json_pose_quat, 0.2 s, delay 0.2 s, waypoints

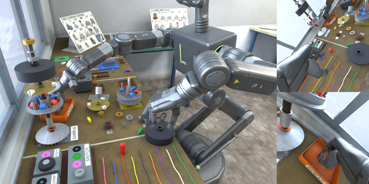R 781 -70 31, 7 -1 -100, 98 -18 7, 5, tips 16 33 124, 16 61 126, 7 45 63, -10 43 56, -22 42 51. L 506 368 175, 0 0 -100, -77 64 0, 34, tips 15 -22 125, 24 -71 126, 6 -71 125, -10 -41 66, -21 -39 60. Base. Camera 779 758 555, -39 -78 -50, -90 44 1
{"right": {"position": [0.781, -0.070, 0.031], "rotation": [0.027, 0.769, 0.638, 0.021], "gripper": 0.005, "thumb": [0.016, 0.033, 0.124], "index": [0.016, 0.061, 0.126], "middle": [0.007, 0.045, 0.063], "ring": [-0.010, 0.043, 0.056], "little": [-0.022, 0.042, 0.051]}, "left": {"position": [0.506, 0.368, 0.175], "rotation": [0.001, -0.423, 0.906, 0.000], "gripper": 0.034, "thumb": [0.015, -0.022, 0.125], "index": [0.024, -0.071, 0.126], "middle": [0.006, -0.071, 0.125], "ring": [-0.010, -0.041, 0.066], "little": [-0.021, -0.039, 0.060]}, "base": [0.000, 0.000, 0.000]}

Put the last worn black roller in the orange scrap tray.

{"right": {"position": [0.781, -0.070, 0.030], "gripper": 0.010, "thumb": [0.016, 0.030, 0.124], "index": [0.014, 0.064, 0.126], "ring": [-0.010, 0.043, 0.055]}, "left": {"position": [0.507, 0.368, 0.175], "index": [0.024, -0.070, 0.126], "middle": [0.006, -0.070, 0.125]}}
